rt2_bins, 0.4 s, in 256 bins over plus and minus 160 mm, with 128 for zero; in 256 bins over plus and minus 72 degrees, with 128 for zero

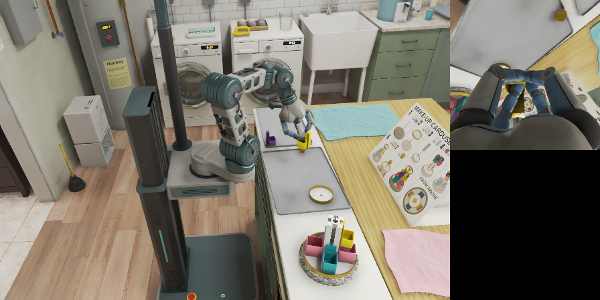R 435 2 194, 34 -5 -94, 94 5 34, 5, tips 0 -13 156, 9 0 157, 0 11 157, -13 0 157. Base. Camera 147 -1126 961, -1 81 -59, 100 -3 -5

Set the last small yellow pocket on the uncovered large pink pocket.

0 119 40 143 124 129 140 255 128 128 128 128 128 128 128 128 128 128 128 128 128 128 128
